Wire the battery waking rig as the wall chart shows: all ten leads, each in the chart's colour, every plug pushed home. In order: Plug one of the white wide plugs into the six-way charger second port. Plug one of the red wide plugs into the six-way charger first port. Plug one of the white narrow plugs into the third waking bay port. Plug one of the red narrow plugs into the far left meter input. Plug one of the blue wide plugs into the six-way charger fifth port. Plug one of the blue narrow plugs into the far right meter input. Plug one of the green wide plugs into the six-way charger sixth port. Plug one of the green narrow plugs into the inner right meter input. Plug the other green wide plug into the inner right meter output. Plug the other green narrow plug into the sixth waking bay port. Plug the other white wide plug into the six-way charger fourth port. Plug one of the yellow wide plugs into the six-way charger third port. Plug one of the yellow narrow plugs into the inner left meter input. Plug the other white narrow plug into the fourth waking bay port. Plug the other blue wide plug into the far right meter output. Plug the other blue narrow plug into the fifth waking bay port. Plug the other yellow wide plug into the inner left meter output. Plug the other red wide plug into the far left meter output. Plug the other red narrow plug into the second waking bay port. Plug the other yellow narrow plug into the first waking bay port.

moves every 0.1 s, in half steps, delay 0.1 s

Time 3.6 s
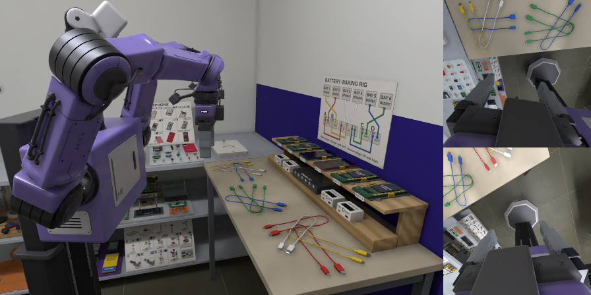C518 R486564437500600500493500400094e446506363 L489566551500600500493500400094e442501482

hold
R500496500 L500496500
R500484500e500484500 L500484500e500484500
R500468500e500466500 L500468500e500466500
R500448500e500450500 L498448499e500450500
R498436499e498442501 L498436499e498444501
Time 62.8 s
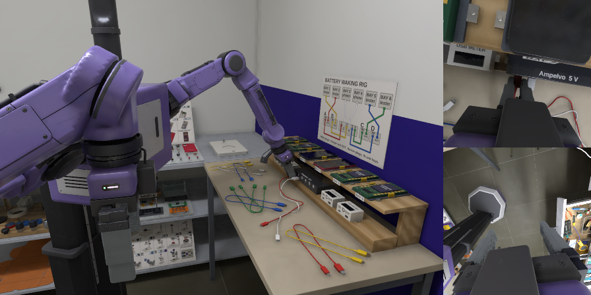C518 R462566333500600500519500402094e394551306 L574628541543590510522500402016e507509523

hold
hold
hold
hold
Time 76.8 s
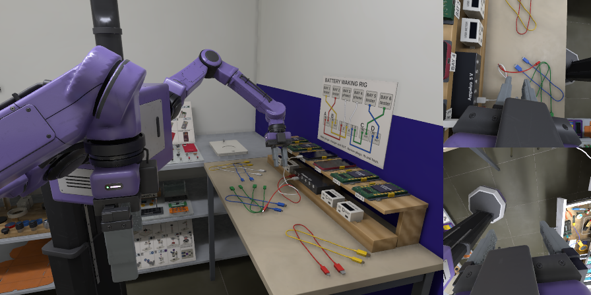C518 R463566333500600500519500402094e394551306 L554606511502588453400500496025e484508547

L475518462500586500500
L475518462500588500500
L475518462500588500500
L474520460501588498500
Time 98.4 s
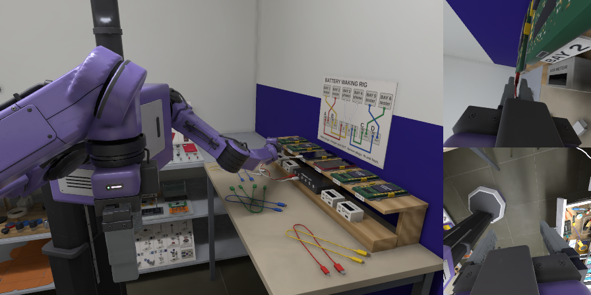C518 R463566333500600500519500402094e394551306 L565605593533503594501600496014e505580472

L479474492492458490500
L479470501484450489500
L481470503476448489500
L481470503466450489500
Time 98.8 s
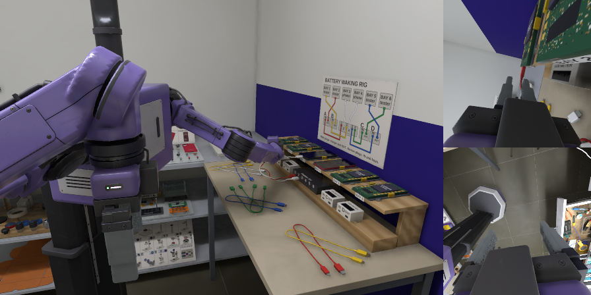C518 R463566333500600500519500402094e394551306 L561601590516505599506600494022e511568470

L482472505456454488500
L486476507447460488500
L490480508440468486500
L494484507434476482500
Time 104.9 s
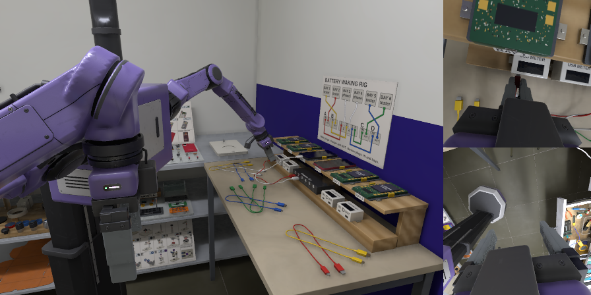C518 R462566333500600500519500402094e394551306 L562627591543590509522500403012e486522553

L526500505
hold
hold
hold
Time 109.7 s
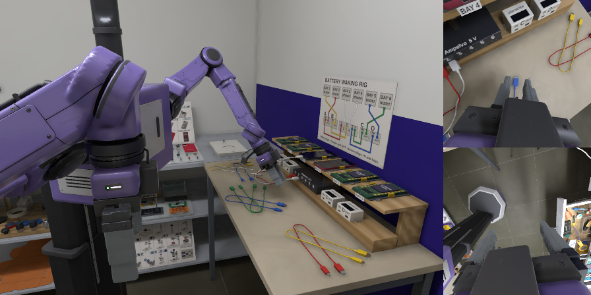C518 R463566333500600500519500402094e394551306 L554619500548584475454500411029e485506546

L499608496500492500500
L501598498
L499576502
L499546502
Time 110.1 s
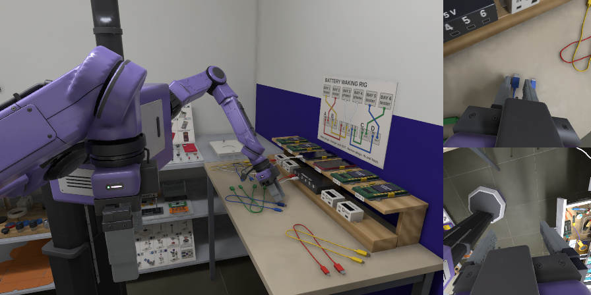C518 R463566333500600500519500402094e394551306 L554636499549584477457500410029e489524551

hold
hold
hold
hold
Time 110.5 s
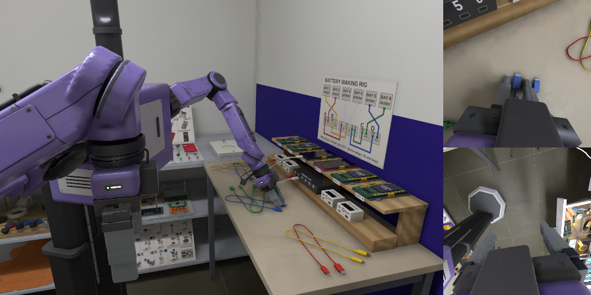C518 R463566333500600500519500402094e394551306 L554640499549584477457500410029e489530552

L500500500500500500471
hold
hold
hold
hold
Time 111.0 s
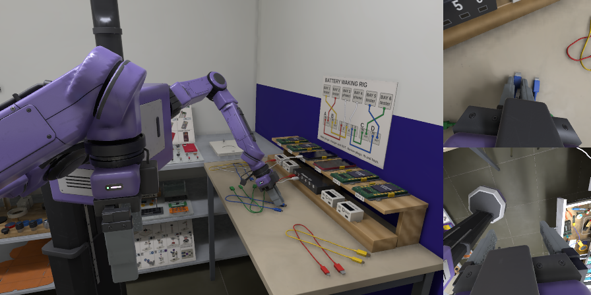C518 R463566333500600500519500402094e394551306 L553640499549584477457500410016e489530552

hold
L501476502
L505450504500496500500
L511420507500480500500
L516402511500458500500
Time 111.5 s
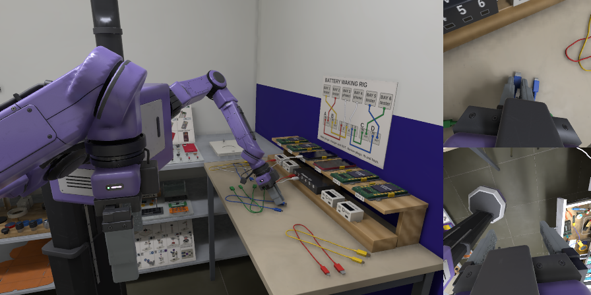C518 R463566333500600500519500402094e394551306 L554637499549584477458500409016e488528552

L528402520500440500500e486440490
L542414528500428500500e500456484
L564448540502424501500e526480474
L579482546500426500500e550498462
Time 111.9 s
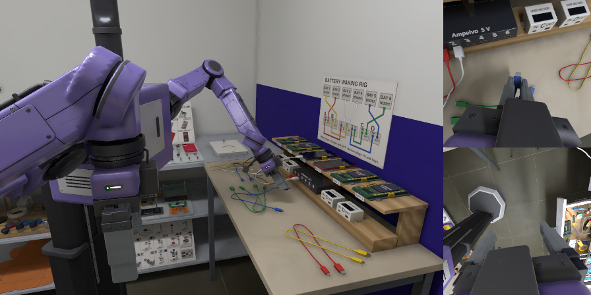C518 R463566333500600500519500402094e394551306 L558622502554584491483500401016e486518551

L584518541500442500500e564516453
L579540530500462500500e564526453
L563546519500480500500
L546540513
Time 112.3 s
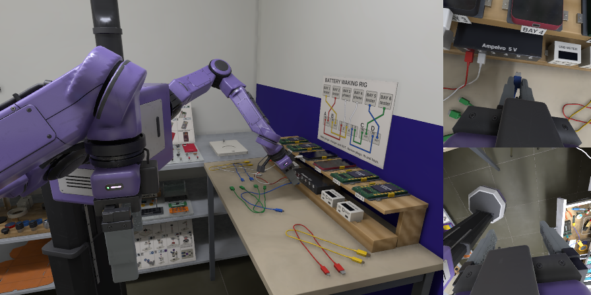C518 R463566333500600500519500402094e394551306 L571622509553584510519500402016e495518544

L527524507
L514512504
hold
hold
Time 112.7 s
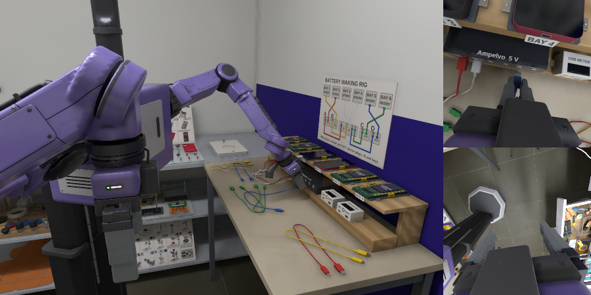C518 R463566333500600500519500402094e394551306 L577627511553584512523500403016e500522540

hold
L506500502
L510500503
L514498502
L516498502
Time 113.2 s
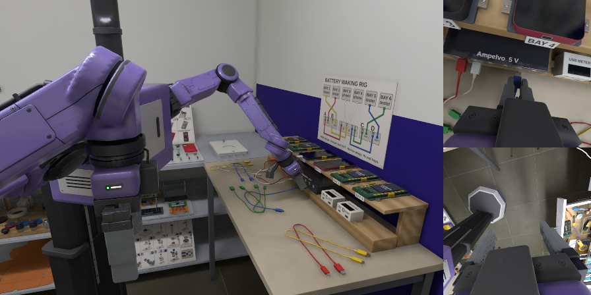C518 R463566333500600500519500402094e394551306 L577627511553584512522500403016e501522540

L518498503
L517500505
L519500505
L523500506
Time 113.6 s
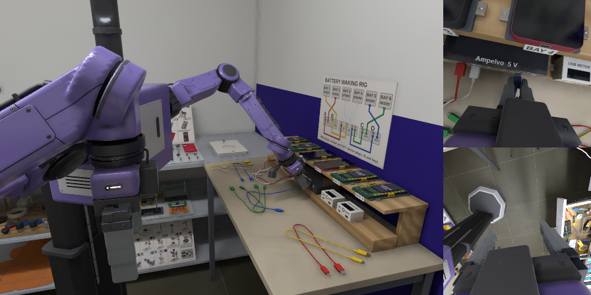C518 R463566333500600500519500402094e394551306 L579627511552584512522500403016e502522538

L525500507
L525500507
hold
L517500505
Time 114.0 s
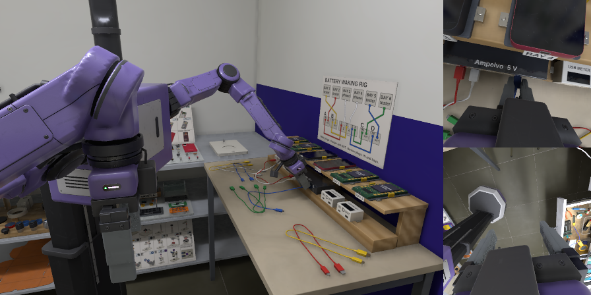C518 R462566333500600500519500402094e394551306 L581627512552585512522500403016e503522537

hold
hold
L508500502
L498500499
L496500499
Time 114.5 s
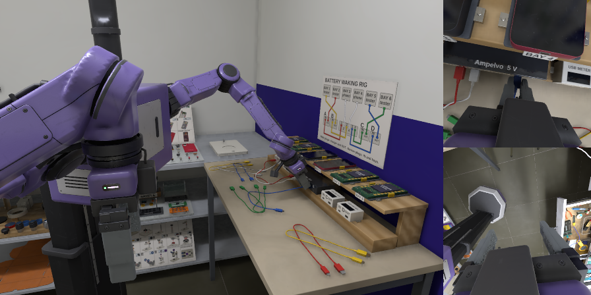C518 R462566333500600500519500402094e394551306 L581627512552585512522500403016e503522537

hold
hold
hold
hold
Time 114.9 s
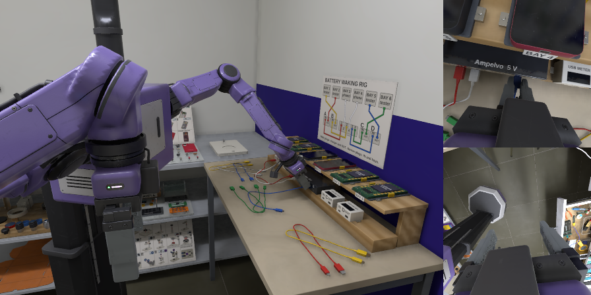C518 R463566333500600500519500402094e394551306 L581627512553584513522500403016e502522538

hold
L497498497500500500510
L497498497500500500504
hold
L500500500
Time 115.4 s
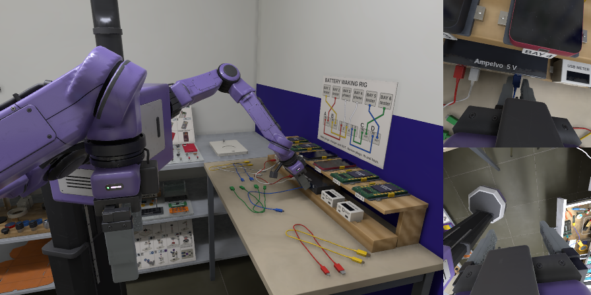C518 R463566333500600500519500402094e394551306 L581627511553584513522500403020e502522538

L494492500
L482476497
L464454494
L447436488
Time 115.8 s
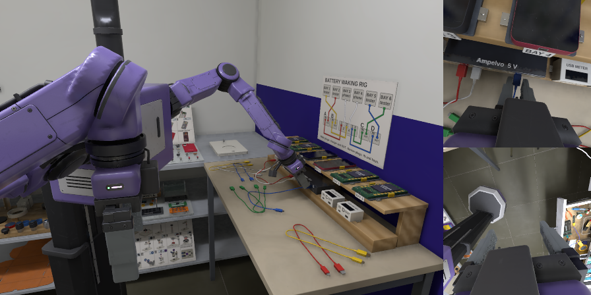C518 R463566333500600500519500402094e394551306 L579625511553584512522500403020e501521539

L440428486500500500505e443464541
L442430486
L453444489
hold
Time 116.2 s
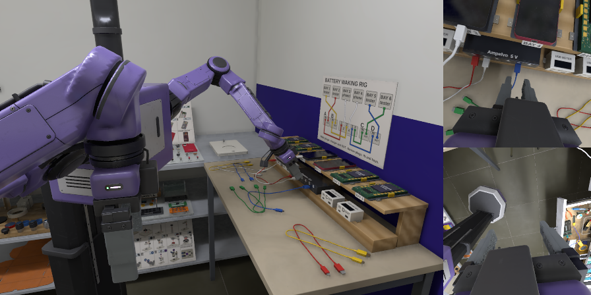C518 R463566333500600500519500402094e394551306 L570614509554583512522500403025e493515545

hold
hold
hold
hold
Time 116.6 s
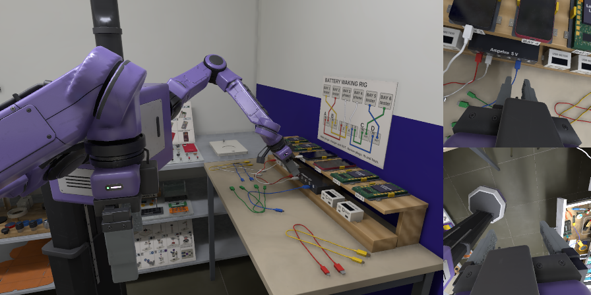C518 R463566333500600500519500402094e394551306 L568611508553584512522500403025e490513546

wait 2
L500498500
L505494495499502496500
L515488490496504491500e501496496
L526478480493506481500e499492496
L536466466490510477500e500486494
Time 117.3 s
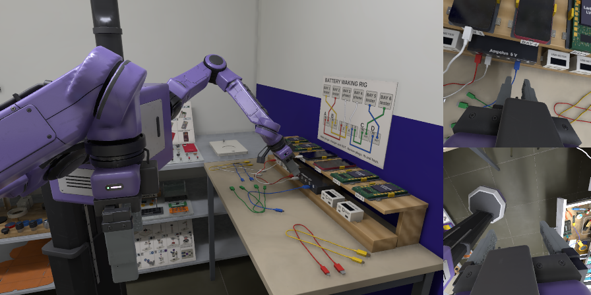C518 R463566333500600500519500402094e394551306 L568610508555583512522499402025e490513546

L542456451486516469500e500484492
L543448435480522466500e501480488
L536444421476530467500e500476485
L523442407472536472500e497474487
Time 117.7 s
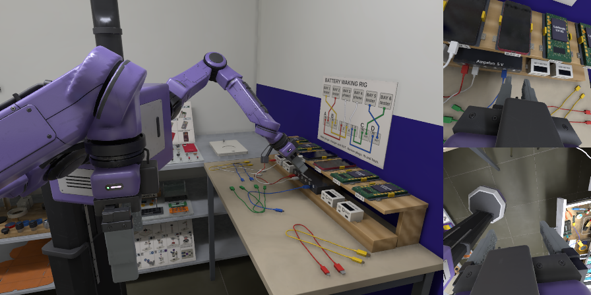C518 R463566333500600500519500402094e394551306 L575604501568574502514490401025e490511545

L506446394471544478500e498472485
L483454388470550488500e496468482
L459470390475554500500e497470481
L437486402483554510500e495470480
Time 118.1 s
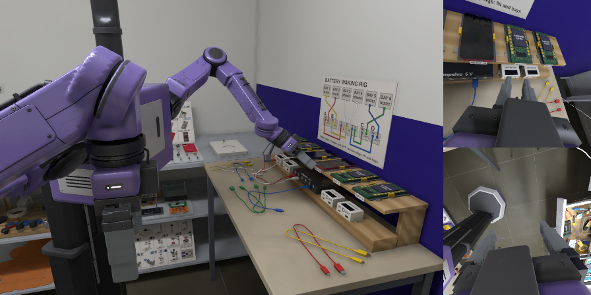C518 R463566333500600500519500402094e394551306 L577595485575562475489474404025e490506542

L420506422494552521500e495470480
L408524448504548530500e493470479
L407536477517542536500
L409546506527532536500e493470479
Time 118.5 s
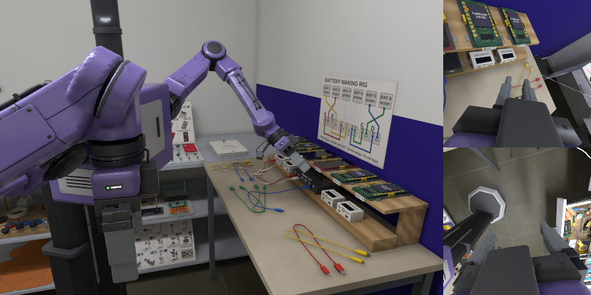C518 R463566333500600500519500402094e394551306 L566594471558565451465466413025e489500538

L421546532537522533500e491470479
L434544553542514528500e493472479
L451536567546506523500e493476481
L466528574545502516500e492478483
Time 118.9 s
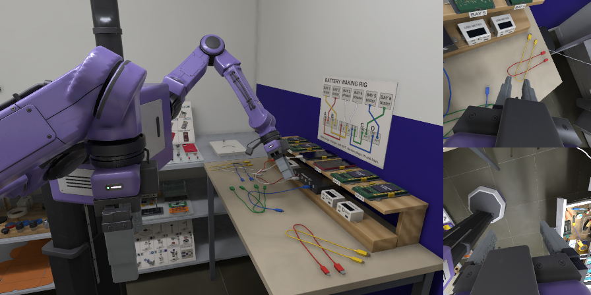C518 R463566333500600500519500402094e394551306 L553601473537582456457473414025e488496535

L480518573543498510500e494482484
L490510566536496504500e493484486
L496504553529494502500e495486488
L500502537521496499500e498490491
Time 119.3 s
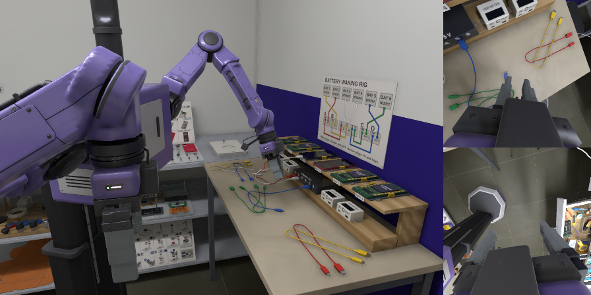C518 R463566333500600500519500402094e394551306 L548605485531592477458491409025e487492532

L500502523e500494494
L501500511506498500500e499498496
hold
hold
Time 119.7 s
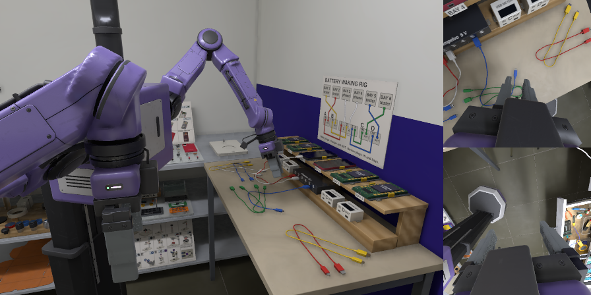C518 R463566333500600500519500402094e394551306 L548605490532594486460499408025e486491531

hold
hold
L500528500
L499554502502500501500
L499574502e558514447
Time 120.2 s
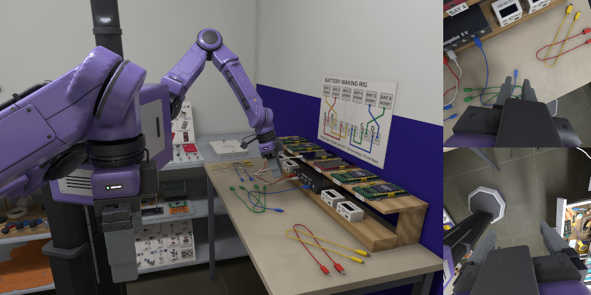C518 R463566333500600500519500402094e394551306 L548606490532594486461500408025e487491531

L500570500e556520453
L499548498500502500500e538518473
L498526499e521510485
L498508499
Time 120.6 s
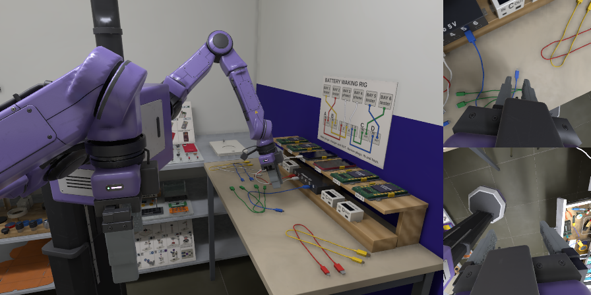C518 R463566333500600500519500402094e394551306 L548617490531594487461501408025e496494523

hold
hold
hold
L502530499500496500500e518532519
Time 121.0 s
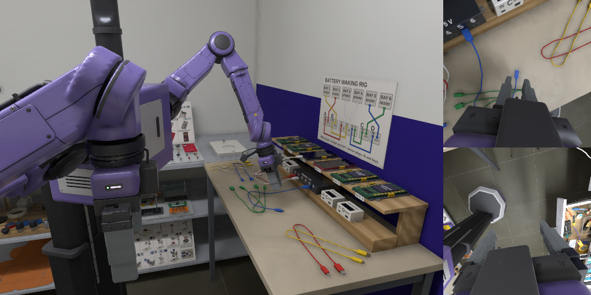C518 R463566333500600500519500402094e394551306 L548618490531594487460500408025e496494522

L503564497500490500500e533570540
L504596495500486500500
L505608495500484500500
L505596497
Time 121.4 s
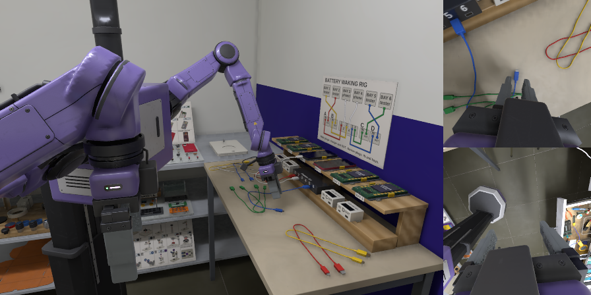C518 R463566333500600500519500402094e394551306 L548628489531594489464500407025e501503527

L502576499
L500544500
L499522502499498498500
hold
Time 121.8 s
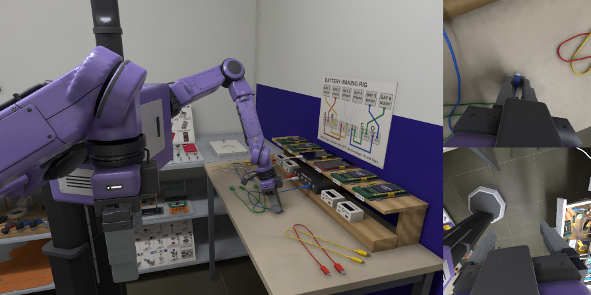C518 R463566333500600500519500402094e394551306 L549640489532594490468501405025e506517531

L500502500
hold
L500500500500500500475
hold
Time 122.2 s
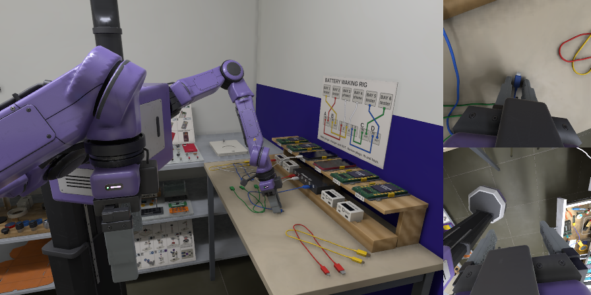C518 R463566333500600500519500402094e394551306 L549641489533594490469500405025e505519533

hold
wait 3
L504476495
L509450490
L523418477500490500500
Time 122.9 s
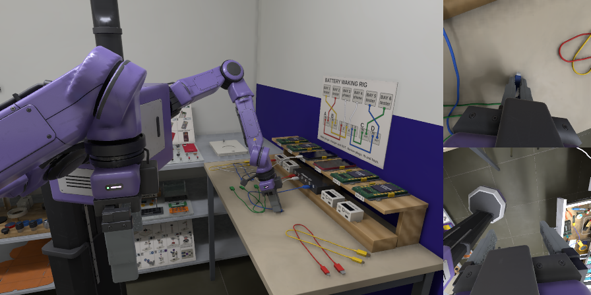C518 R463566333500600500519500402094e394551306 L549640489533594490469500405012e505518532

L535402464500478500500
L556404447502464501500
L571418430502454501500
L587444416500450500500
